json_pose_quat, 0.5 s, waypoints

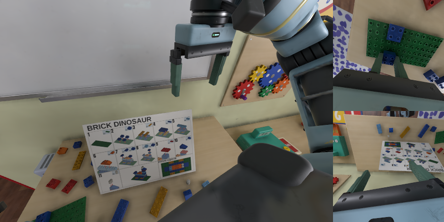R 368 -226 432, 0 0 -100, 0 100 0, 110. L 366 326 30, 1 -1 -100, -6 -100 1, 30. Base. Camera 178 -40 563, 67 -36 -65, -47 -88 0
{"right": {"position": [0.368, -0.226, 0.432], "rotation": [0.001, -0.001, 1.000, 0.001], "gripper": 0.110}, "left": {"position": [0.366, 0.326, 0.030], "rotation": [0.003, 1.000, -0.028, 0.003], "gripper": 0.030}, "base": [0.000, 0.000, 0.000]}

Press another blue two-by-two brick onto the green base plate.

{"right": {"position": [0.369, -0.226, 0.431], "rotation": [0.000, 0.000, 1.000, 0.000]}, "left": {"position": [0.366, 0.326, 0.016], "rotation": [0.001, 1.000, -0.028, -0.002], "gripper": 0.000}}
